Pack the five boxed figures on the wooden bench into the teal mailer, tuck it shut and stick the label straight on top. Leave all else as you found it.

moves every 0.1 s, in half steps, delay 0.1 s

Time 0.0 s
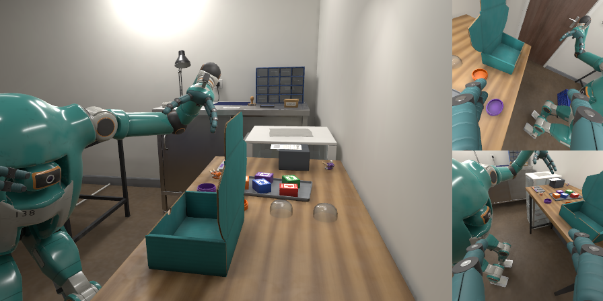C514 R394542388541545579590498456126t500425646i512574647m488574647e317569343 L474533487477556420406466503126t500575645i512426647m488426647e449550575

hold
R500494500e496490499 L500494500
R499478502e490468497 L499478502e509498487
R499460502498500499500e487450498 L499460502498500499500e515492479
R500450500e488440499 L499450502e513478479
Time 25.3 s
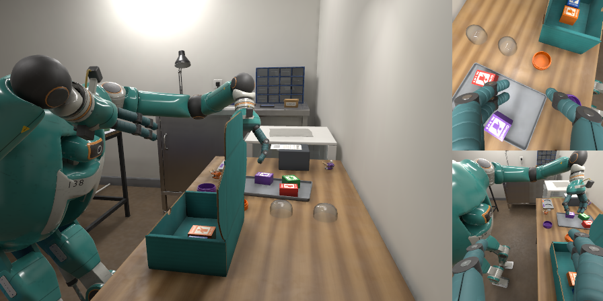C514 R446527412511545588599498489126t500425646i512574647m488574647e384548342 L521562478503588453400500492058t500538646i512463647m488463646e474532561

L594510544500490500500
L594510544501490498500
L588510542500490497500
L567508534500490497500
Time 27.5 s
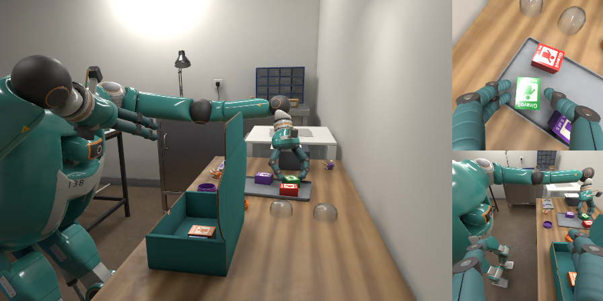C514 R446527412511545588599498489126t500425646i512574647m488574647e384548342 L550581488509588453402500481053t500536646i512465647m488465646e477536547

hold
Lt500496500i500504500m500504500
Lt500488500i500512500m500512500
Lt500488500i500512500m500512500
Lt500488500i500512500m500512500
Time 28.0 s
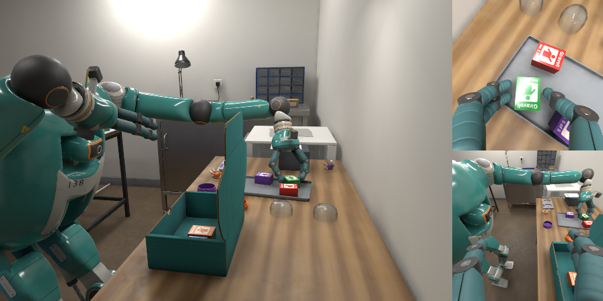C514 R446527412511545588599498489126t500425646i512574647m488574647e384548342 L550581488509588453402500481040t500529646i512472647m488472647e477536547

Lt500498499i500500499m500500499
Lt500495498i500502499m500502499
Lt500491497i500505498m500505498
Lt500492497
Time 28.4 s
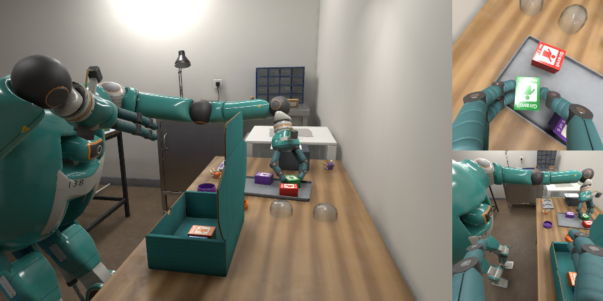C514 R446527412511545588599498489126t500425646i512574647m488574647e384548342 L550581488509588453402500481036t500526646i512473647m488473647e477536547

Lt500491497i500508498m500508498
hold
L500496500t500492498
L500474500m500508498
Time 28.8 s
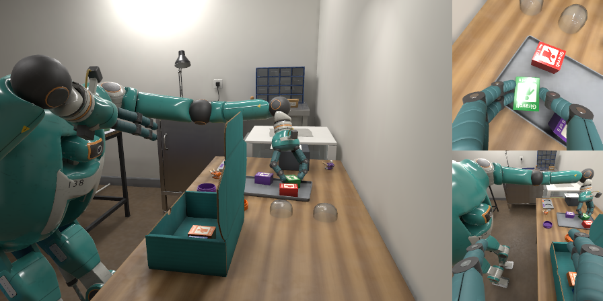C514 R446527412511545588599498489126t500425646i512574647m488574647e384548342 L550581488509588453402500481035t500525645i512473647m488473647e477536547

L497450498500502500500
L476438485500506500500
L452440470500510500500
L428458460502514501500
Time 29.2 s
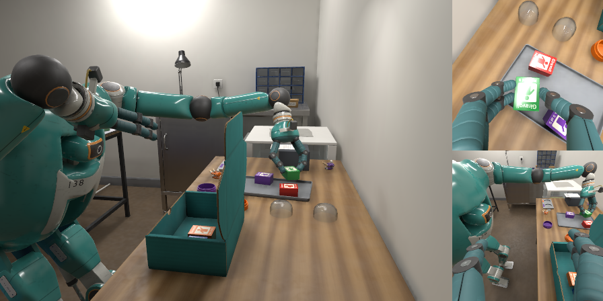C514 R446527412511545588599498489126t500425646i512574647m488574647e384548342 L547570486508588453401500484035t500526645i512474647m488473646e477531550

L412478451502518501500e492514524
L407486447500518500500
L409484446499518502500
L407482444499520502500
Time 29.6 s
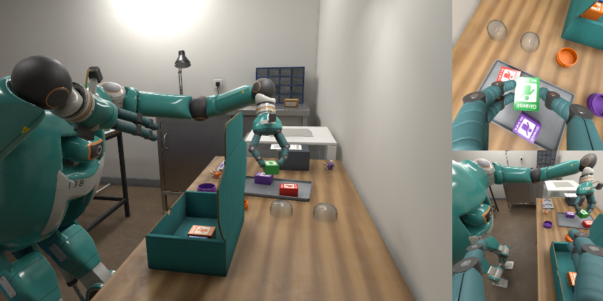C514 R446527412511545589599498489126t500425646i512574647m488574647e384549342 L528565475502588453400501496035t500526645i512474647m488473646e476534555

L405484443500520500500
L408486443500518500500
L412486438499518502500
L420488429500516503500
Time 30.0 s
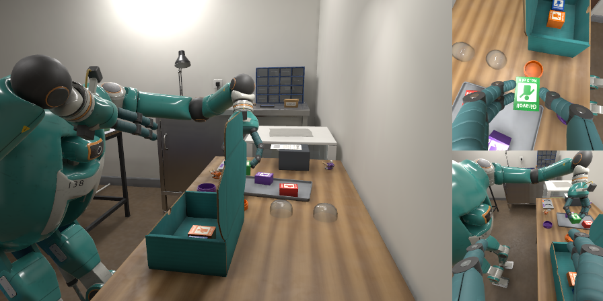C514 R446527412511545588599498489126t500425646i512574647m488574647e384549342 L507561463496588453401501510035t500526645i512474647m488473646e477534552

L433490419500514503500
L451494405499510502500
L464498397
L476500393500502500500
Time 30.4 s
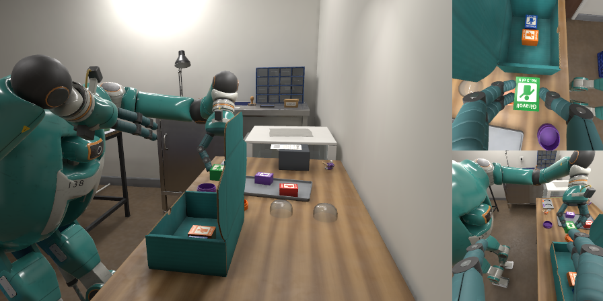C514 R446527412511545588599498489126t500425646i512574647m488574647e384549342 L493559444491588454402500519035t500526645i512474647m488473646e479534536

L486502398
L490502419
L495502446
L498500472
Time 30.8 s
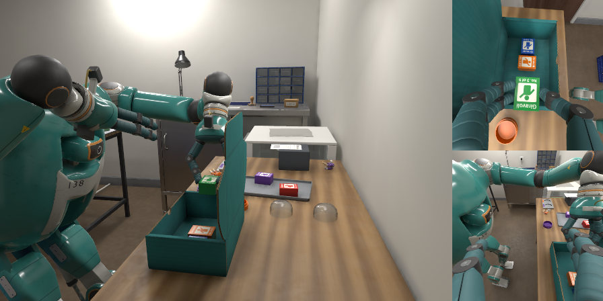C514 R446527412511545588599498489126t500425646i512574647m488574647e384548342 L490560424490588454402499520035t500526645i512474647m488473646e479532519

L499500487
hold
hold
hold
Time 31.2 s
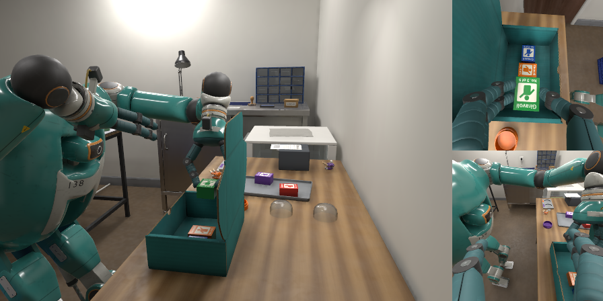C514 R446527412511545588599498489126t500425646i512574647m488574647e384549342 L489560422490588454402500520035t500526645i512474647m488473646e479532518

L500522497
L499546492
L498560489
L498562489
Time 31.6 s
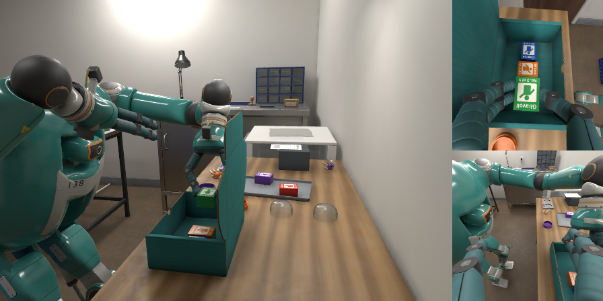C514 R446527412511545588599498489126t500425646i512574647m488574647e384549342 L489568420490588454402500520035t500526645i512474647m488473646e478536517

L498560489
L497548490
L499538494
L499528494
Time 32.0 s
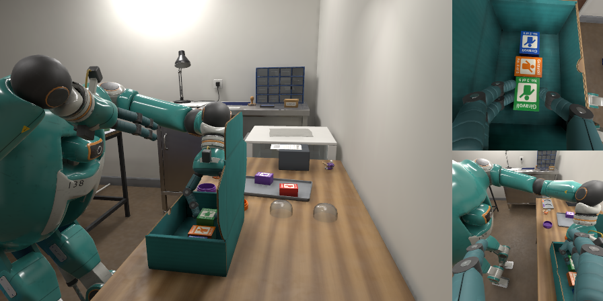C514 R446527412511545588599498489126t500425646i512574647m488574647e384549342 L489579418490588454402500520035t500526645i512474647m488473646e476542517

L500514497
L500504500
hold
hold
Lt500496499i500504499m500504499
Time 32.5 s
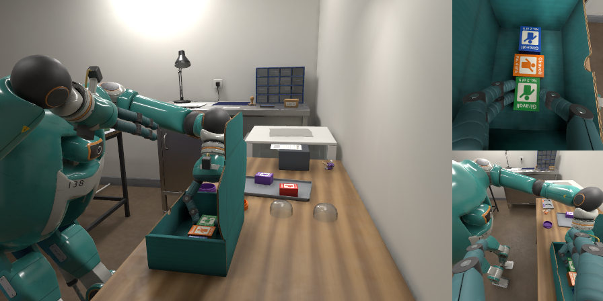C514 R446527412511545588599498489126t500425646i512574647m488574647e384549342 L489581418490588454402500520035t500526645i512474646m488473646e476542516

Lt500499500i500500501m500500501
Lt500501500i500498500m500498500
Lt500502500i500497500m500497500
Lt500504500i500496500m500496500
Lt500509500i500493500m500493500
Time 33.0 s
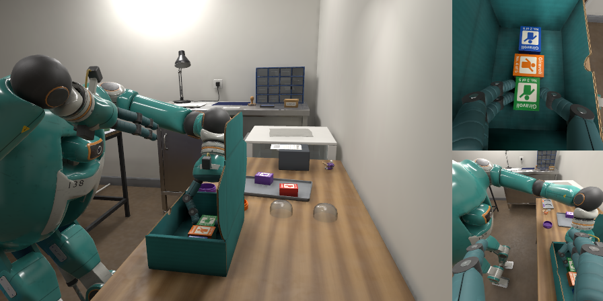C514 R446527412511545588599498489126t500425646i512574647m488574647e384549342 L489581418490588454402500520040t500528646i512471647m488471647e476542516

Lt500507500m500495500
Lt500505500
hold
Lm500499500
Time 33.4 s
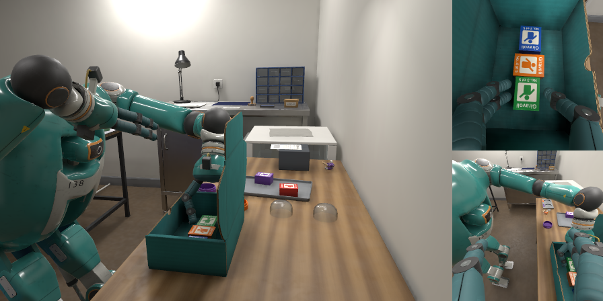C514 R446527412511545588599498489126t500425646i512574647m488574647e384549342 L489581418490588454402500520053t500536646i512465647m488466647e476542516

L500486500
L500464503
L501438506
L501418506500498500500
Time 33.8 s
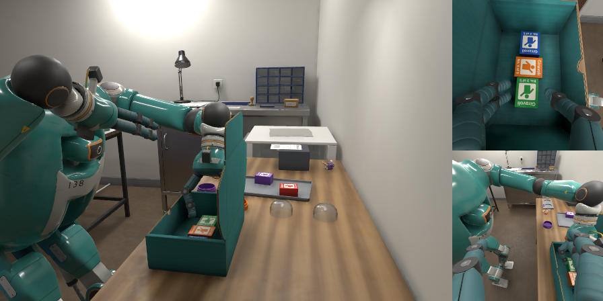C514 R446527412511545588599498489126t500425646i512574647m488574647e384549342 L489574418490588454402500520054t500536646i512465647m488465647e477539517

L503420520500492500500e509466511
L504440542500480500500e509482539
L505466561500470500500
L508484568500466500500
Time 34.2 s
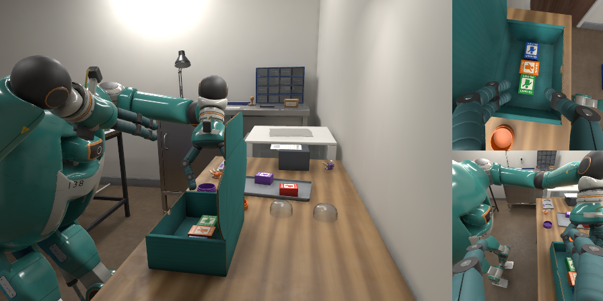C514 R446527412511545589599498489126t500425646i512574647m488574647e384549342 L490560427498588452400501506054t500536646i512465647m488465647e479533524

L508496568500464500500
L506498566499464502500
L510500564500464503500
L515502561502464501500
